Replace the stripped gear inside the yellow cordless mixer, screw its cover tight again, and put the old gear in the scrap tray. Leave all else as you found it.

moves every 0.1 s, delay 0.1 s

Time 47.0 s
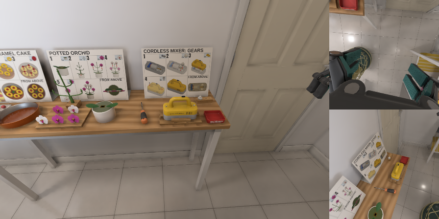C537 R626554335500600500598500482112e547451257

hold
R495501505
R488503512500499500500
R478506522500498500500
R468509531500497500500
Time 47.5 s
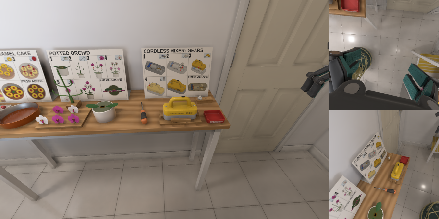C537 R621555340500600500599500483112e545452260

R464510536500497500500
R462511537500497500500e483508521
R462511536501497500500e483509521
R462511537501497500500e485510520
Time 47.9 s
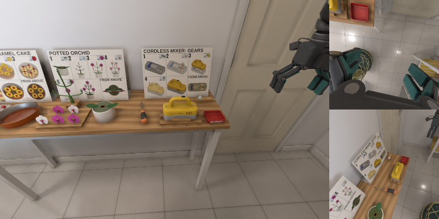C538 R606560356500600499599500488112e538456269

R463510537501497501500e487510520
R463511537501497501497
R461511534501496500500e498506514
R458511529501496500491e503503509
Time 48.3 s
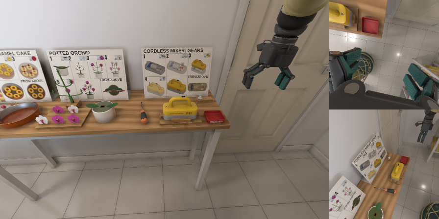C538 R591565372501600499600499493109e534460277

R456510522501497501500e506501503
R453510516501497501492e506499500
R450510512501497501500e511497497
R449509509500497501492e507497497
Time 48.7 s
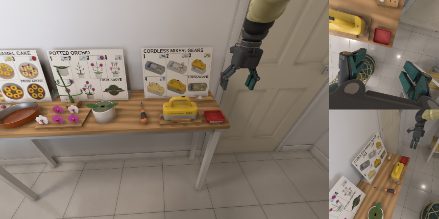C537 R568570381500600500600500498091e536460278

R448510507500497501500e505499499
R448511507501497501492e504500501
R448511507501497501500e511500504
R448510507500496501492e507502507
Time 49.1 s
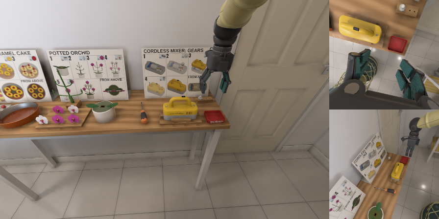C537 R549574385500600500600500502078e538460279

R448510507500496501500e504504510
R447511507500497500493e503506512
R448511507500497501500e502507514
R449511507500497501492e502508516
